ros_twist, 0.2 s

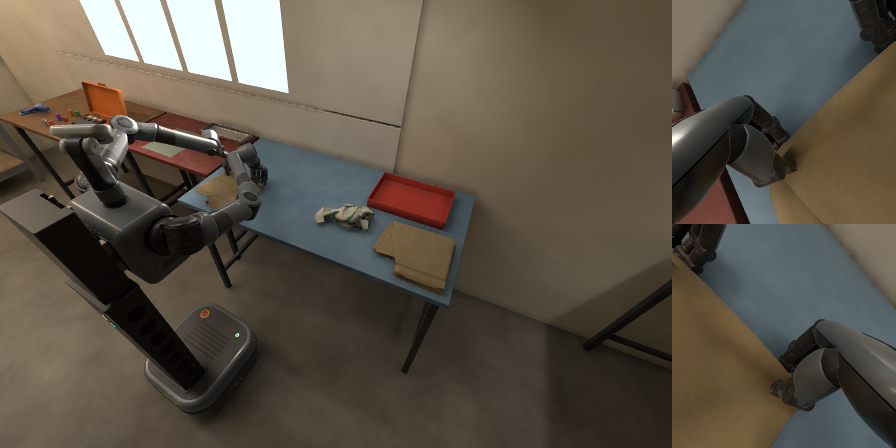R 667 64 18, -29 -5 -96, 94 18 -29, 4, tips 18 33 123, 24 54 123, 6 52 125, -13 49 121. L 668 254 18, -28 4 -96, -95 13 28, 5, tips 17 -32 123, 24 -55 124, 6 -53 126, -13 -48 121. Base. Camera -220 -906 965, 62 35 -70, 50 -87 1

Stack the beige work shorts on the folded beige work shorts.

right_twist: {linear: {x: -0.006, y: -0.002, z: 0.053}, angular: {x: 0.01, y: -0.03, z: -0.02}}
right_gripper: {position: 0.000}
right_thumb: {thumb_x: 0.000, thumb_y: 0.000, thumb_z: 0.000}
right_index: {index_x: 0.000, index_y: 0.000, index_z: 0.000}
right_middle: {middle_x: 0.000, middle_y: 0.000, middle_z: 0.000}
right_ring: {ring_x: 0.000, ring_y: 0.000, ring_z: 0.000}
left_twist: {linear: {x: -0.007, y: -0.004, z: 0.052}, angular: {x: -0.01, y: -0.02, z: 0.00}}
left_gripper: {position: 0.000}
left_thumb: {thumb_x: 0.000, thumb_y: 0.000, thumb_z: 0.000}
left_index: {index_x: 0.000, index_y: 0.000, index_z: 0.000}
left_middle: {middle_x: 0.000, middle_y: 0.000, middle_z: 0.000}
left_ring: {ring_x: 0.000, ring_y: 0.000, ring_z: 0.000}
cmd_vel: {linear: {x: 0.000, y: 0.000}, angular: {z: 0.00}}
